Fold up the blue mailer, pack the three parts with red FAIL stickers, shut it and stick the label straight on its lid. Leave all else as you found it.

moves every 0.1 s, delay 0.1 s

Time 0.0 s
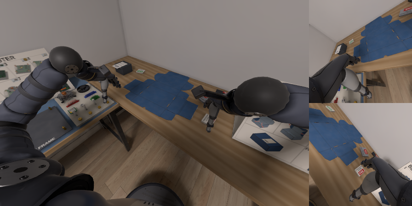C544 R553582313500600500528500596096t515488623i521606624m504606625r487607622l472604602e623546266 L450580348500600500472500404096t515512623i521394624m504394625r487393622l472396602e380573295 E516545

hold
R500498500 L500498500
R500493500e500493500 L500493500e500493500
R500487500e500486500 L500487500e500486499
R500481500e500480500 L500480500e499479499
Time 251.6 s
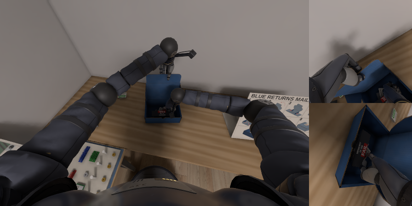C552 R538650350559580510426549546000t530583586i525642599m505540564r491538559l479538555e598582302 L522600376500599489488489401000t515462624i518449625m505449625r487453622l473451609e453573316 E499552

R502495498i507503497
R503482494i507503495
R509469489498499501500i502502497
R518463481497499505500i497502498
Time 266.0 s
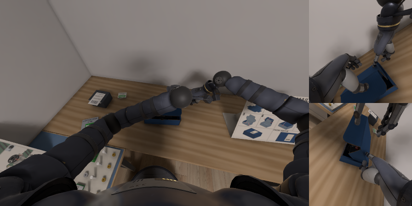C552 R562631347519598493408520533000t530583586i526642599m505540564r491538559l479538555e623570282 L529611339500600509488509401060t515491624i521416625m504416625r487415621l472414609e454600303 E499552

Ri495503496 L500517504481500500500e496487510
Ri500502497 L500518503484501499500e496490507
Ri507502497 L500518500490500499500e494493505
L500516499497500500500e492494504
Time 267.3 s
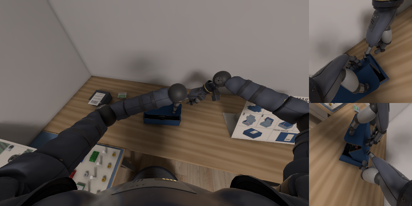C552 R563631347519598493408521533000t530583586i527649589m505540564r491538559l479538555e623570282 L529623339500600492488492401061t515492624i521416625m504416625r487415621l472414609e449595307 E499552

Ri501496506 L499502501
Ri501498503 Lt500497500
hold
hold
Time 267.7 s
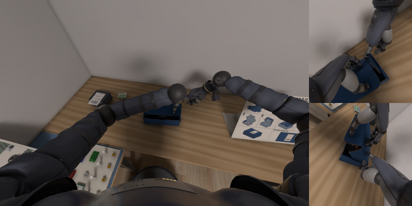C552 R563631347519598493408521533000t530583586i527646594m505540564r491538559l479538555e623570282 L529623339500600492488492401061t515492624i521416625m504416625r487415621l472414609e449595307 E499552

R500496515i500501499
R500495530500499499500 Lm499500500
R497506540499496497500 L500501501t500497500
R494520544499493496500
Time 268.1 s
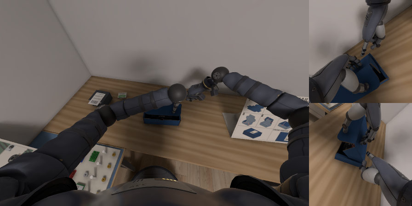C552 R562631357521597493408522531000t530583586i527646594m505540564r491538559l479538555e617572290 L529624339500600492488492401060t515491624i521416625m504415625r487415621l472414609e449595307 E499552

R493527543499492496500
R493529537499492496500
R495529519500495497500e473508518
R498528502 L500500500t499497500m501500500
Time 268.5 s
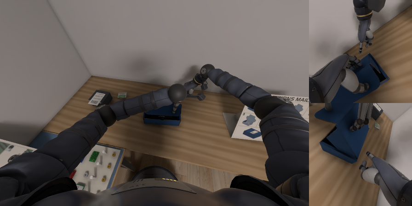C552 R560643371527596493406527521000t530583586i527646594m505540564r491538559l479538555e601576302 L529624339500600492488492401060t515491624i521416625m503416625r487415621l472414609e449595306 E499552

R501525492 Li500500501
R500522490 L500500499501501500500
R500513492 L499503500505503500500
R499505493 L497507500510506500500i500501500
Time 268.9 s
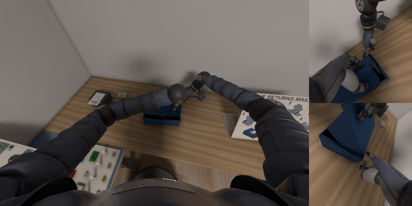C552 R560652368527596494406528521000t530583586i527646594m505540564r491538559l479538555e602580300 L529624340500600495486495401060t515490624i521415626m504415625r487415621l472414609e447596307 E499552

L496511501512506500500
R499500498 L497513503511504499500
L499515506509502499500
Ri501501499 L499516508506501500500
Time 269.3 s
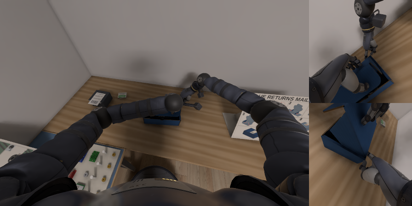C552 R560652367527596494406528521000t530583586i526646594m505540564r491538559l479538555e603580300 L528629341501599510480510402060t516491624i521416626m504415625r487415621l472414609e443598305 E499552

Ri501502497 L499516509
Ri502502497 L499514508
Ri503502497 L499510506
Ri504501499
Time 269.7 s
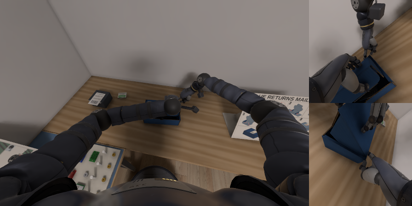C552 R560652367527596494406528522000t530583586i526648591m505540564r491538559l479538555e603580299 L528634344501599512480512403062t515492624i521416626m504415625r487415621l472414609e443600304 E499552

Ri505500499
Ri505500500 Lt498494500
Ri505498503 L499502500501500500500
Ri504495506 L498508496506500500500
Ri503495506 L497514492510500499500
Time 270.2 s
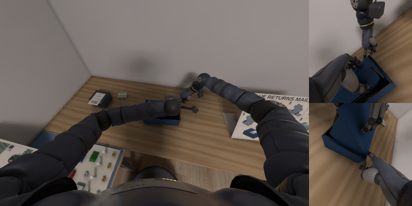C552 R560652367527596494406528522000t530583586i528647592m505540564r491538559l479538555e603580299 L528634344501599513480513403061t515492624i521416626m504415625r487415621l472414609e442601303 E499552

Ri502496505 L497517490510500499500t499494500
Ri500496504 L497517490i500501499e495508494
Ri499497503 L498513494495500501500i500500499r500502500l500502500e499501499
Ri499500500 L499508499485500502500t500492500i500504500m499504500r500504500l500503500e503496503
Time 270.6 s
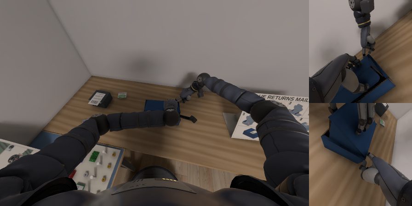C552 R559652368527596494406527522000t530583586i527643598m505540564r491538559l479538555e603580300 L528639340502597524480524405064t515492624i521413625m505412625r487415621l472414609e440604301 E499552

Ri499501499 L499504502481500502500t501491500
Ri501502498 L499504502479499502500t501490500
Ri502501499 L499506502479499502500t501489499i500504500m500505500
Ri504501498 L499508501479500502500t500488499i500505500
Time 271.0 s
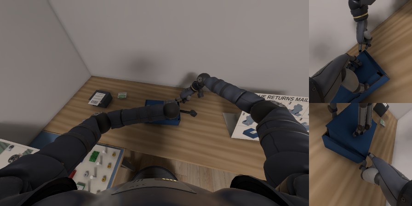C552 R560652367527596494406528522000t530583586i525645596m505540564r491538559l479538555e603580300 L528641339500600495480495402062t516491624i521414625m504413625r487419621l472417609e443602303 E499552

Ri505502497 L499511501478500502500
Ri505502497 L500509501480500501500t499507500i500499500m500500501r500496500l500497500
Ri503500500 L500506500488500501500
Ri501498502 L499507497494500501500
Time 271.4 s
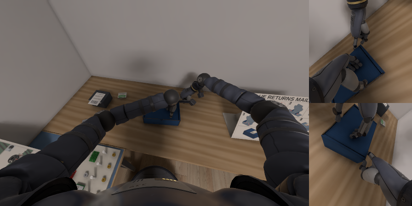C552 R560652367527596494406528522000t530583586i529646594m505540564r491538559l479538555e603580299 L528642340498596471480471406054t515487624i521418625m504417625r487416621l472414609e448600304 E499552

Ri499497503 Lm500497501l500499500
Ri497497504 Li501497501
Ri496496504
Ri497497504 Lm500497501
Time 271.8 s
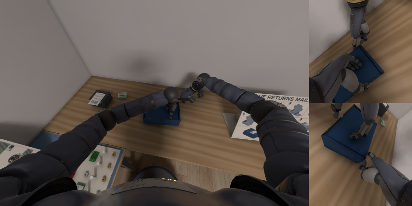C552 R560652367527596494406528521000t530583586i525642598m505540564r491538559l479538555e603580300 L528642340498596470480471406058t515490624i521417625m504416625r487415621l472413609e448600304 E499552

Ri499498502 Li501497500
Ri502502499 Li501497500e504509493
Ri502502497 Lm500497501e508517487
Le511521483
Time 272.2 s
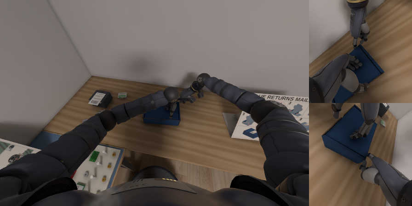C552 R560652367527596494406528521000t530583586i525643598m505540564r491538559l479538555e603580300 L528642340498596470480471406059t515490624i521417625m504416625r487415621l472413609e449603302 E499552

R501499501i503502497 Lt500496500i501501500m500501501r501503500l500503500e513520482
R505490504i504503497 L499501498t500494500i500510500m500510500r501511500l500511500
R509479506i505503497 L498491498i500507500e499495504
R502468502500503501500i502502497 L488482498502501500500t500495500m500505500r500505500l500505500e485492508
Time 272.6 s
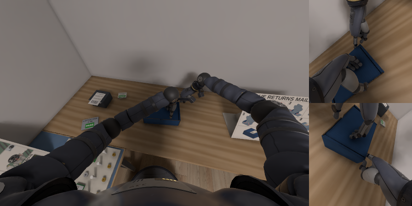C552 R561649368527596494406528521000t530583586i528643597m505540564r491538559l479538555e604578299 L527642339498595469480469407050t515486624i521421625m504421625r488422622l472420609e451606298 E499552

R489462494501507502500i499503497 L474478498506501499500t500496500i500504500m500503500r500502500l500502500e471497504
R474464484501510503500 L460486496510501498500i500503500
R464471478501511503500i498503497 L450496496512501498500t500496500
R464479478501510503500i499499501 L446503496512501498500t500496500i500502500m500501500
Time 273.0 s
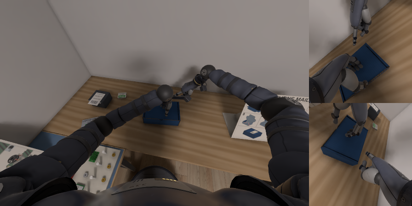C552 R554635364523597492408524532000t530583586i528646594m505540564r491538559l479538555e609573297 L515635338499598480479480404041t515482624i521426625m504426625r488426621l472424609e434608297 E499552

R470484483501509503500e505493498 L446504496513501498500t500499500i500501500
R484490489500506502500i500502498 L447505496513502498500t500497500i500502500m500501500e443507468
R495496495i500503497 L447505496513502498500t500500501i500499500m500500501e443502464
L447505496513502499500m500500501e443495461
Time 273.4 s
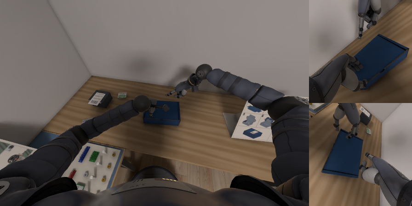C552 R544629358519598491412521542000t530583586i527645596m505540564r491538559l479538555e611571296 L489637337503600501476502403036t515479624i521428625m504427625r488426621l472424609e409610284 E499552

Ri500502497 L447504496513501498500t500501500m500499500e444488459
Ri500499500 L447505496513501498500m500500499e445482456
Ri500499502 L446505497513501498500
Ri500498503 L446505499514502498500
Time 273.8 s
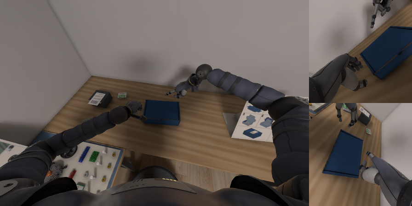C552 R544629358519598491411521541000t530583586i527645595m505540564r491538559l479538555e611571296 L469639337505598518475519405038t515480624i521427625m504427625r488426621l472424609e386603265 E499552

L447505502514502498500
Ri500499501 L448505506513501498500
Ri500501498 L448506510513501498500
Ri500501498 L449506512513501498500
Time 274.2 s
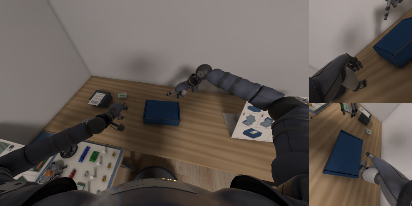C552 R544629358519598491411521541000t530583586i527644597m505540564r491538559l479538555e611571296 L447641339509592537474538411038t515480624i521427625m504427625r488426621l472424609e372591249 E499552

Ri500499500 L449505511514502498500e490487471
L450505511514502498500
Ri500499501 L452505511513502498500
Ri500500501 L452505512512501498500
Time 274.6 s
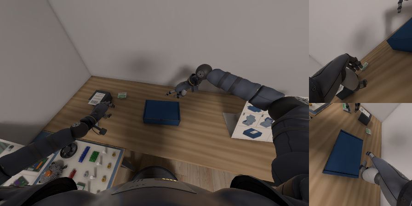C552 R544629358519598491411521541000t530583586i527643597m505540564r491538559l479538555e611571296 L425642345513583555473556422038t515480624i521426625m504427625r488426621l472424609e371591235 E499552

R500500500 L450506511512501498500
L447507511513501498500
L446507510513501499500
L453505510513501499500
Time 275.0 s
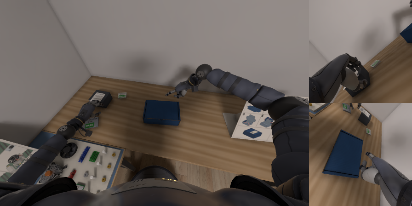C552 R544629358519598491411521541000t530583586i527643597m505540564r491538559l479538555e611571297 L401645351517570570473571435038t515480624i521426625m504427625r488426621l472424609e391615226 E499552

R499500501 L463503509511501498500
R500500500 L477501506507500499500
Ri500500499 L491499503503500500500
hold
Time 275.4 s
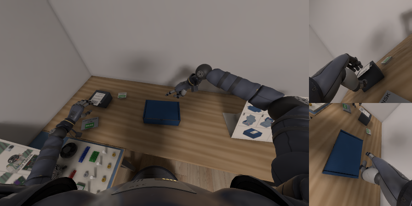C552 R544629358519598491411521541000t530583586i527643597m505540564r491538559l479538555e611571296 L390646354519561577474578444038t515480624i521426625m504427625r488426621l472424609e397620231 E499552

L501499500
Rt500497504i499498503m500499503r500498502l501499502 Ll500501500
R495511499t487454537i494476519m500499535r500497533l502497527 L499503506t500495500i500505500m500504500r500505500l500505500
R488527497t485449538i494474521m499523561r497524562l496518551 L497508514
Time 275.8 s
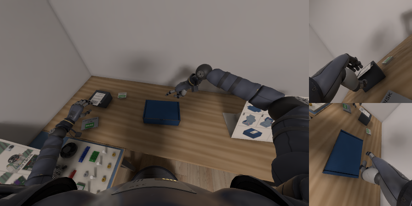C552 R544629358519598491411521542000t530581589i526642598m505539566r491536560l480537556e610572296 L390646354519561577474578444038t515480624i521427625m504427625r488426621l472425609e397620232 E499552

R488528497i496473518r496528556l492529549 L498508519i500505500m500504500r500505500l500505500
R494515499i499483510m499523527r497528530 L501504519t500496500i500505500m500504500r500505500l500505500
R498503500t498491501i500486507 L503500516i500505500m500504500r500505500l500505500
Rt499468500i500489505 L503498512t500496500i500505500m500504500r500505500l501505500
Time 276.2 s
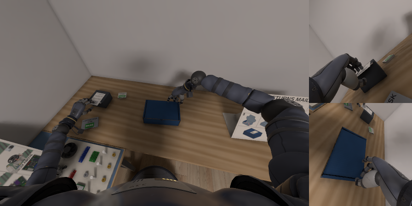C552 R540638357519598491411521541038t516533625i521611621m504561625r487561621l473562609e608576297 L390648361519561577474578444026t515474624i521433625m504432625r488433622l472431609e398621240 E499552

Rt500469500i500490503 L502498507t500496500i500505500m500504500r500505500l501505500
Ri500492501 L501499503t500496500i500505500m500504500r500505500l500505500
Ri500488501 Lt500496500i500505500m500504500r500505500l500505500
Ri500487500 Lt500496500i500505500m500504500r500505500l500505500
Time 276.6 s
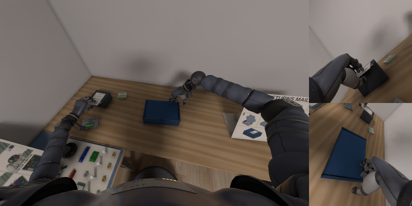C552 R540638357519598491411521541062t515503625i521598625m504561625r488562622l473563610e608576297 L391648364519562577474578444016t515470624i521440625m504437625r488439622l472438609e398620242 E499552

Ri500487500 Lt500496500i500505500m500504500r500505500l500505500
Ri500489500 Lt500496500i500501500m500504500r500505500l500505500
Ri500488500 Lt500496500m500504500r500505500l500505500
Ri500488500 Lt500496500m500504500r500505500l500504500
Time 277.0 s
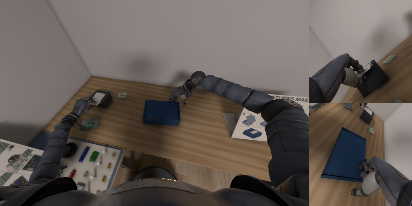C552 R540638357519598491411521541055t515501625i521582625m504561625r488562622l473563610e608576297 L391647364519561577474578444008t515465624i521442626m504442625r488445622l472444609e398620243 E499552

Ri500488500 Lt500495500m500504500
Ri500488500 Lt500497499i500504499m500500499r500501500
Ri500494500 L500495499t501492497i500506498m500501499
Rt500506500i500500499m500499499 L499485498t501488495i500509497m500503498
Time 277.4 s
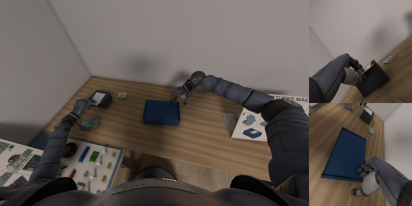C552 R540638357519598491411521541048t515501625i521567626m504561625r488562622l473563610e608576297 L391647364518561577474578444004t515462624i521442626m504444625r488448622l472447609e398620242 E499552

Rt500503500i500496500m499500500 L498473495
Rt500511499 L498464491t501491497i499508497m500503499r500501500
Rt500514500i500496501m500501501 L498457488t501493498i499506498
Rt500515500i500497500 L498453485m500503499e476478477
